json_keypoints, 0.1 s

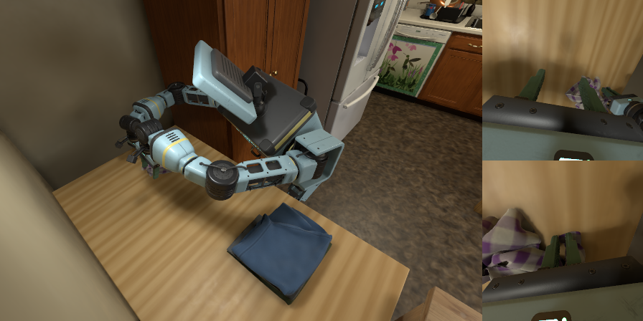R 549 -412 814, 0 -2 -100, 41 -91 2, 13. L 561 -128 965, 21 -18 -96, 24 -94 23, 61. Base. Camera 609 633 1644, -38 -61 -69, -84 55 -2
{"right": {"points": [548.6, -410.4, 933.7, 542.4, -397.6, 813.4, 555.7, -427.3, 814.0]}, "left": {"points": [536.7, -106.0, 1080.5, 571.3, -166.4, 974.5, 551.6, -89.6, 955.7]}, "base": [0.0, 0.0, 0.000]}

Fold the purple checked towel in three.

{"right": {"points": [548.5, -410.5, 928.6, 542.1, -398.1, 808.5, 554.2, -425.0, 808.7]}, "left": {"points": [537.3, -106.3, 1080.2, 571.9, -166.6, 974.2, 552.1, -89.8, 955.4]}, "base": [-0.1, 0.1, 0.000]}
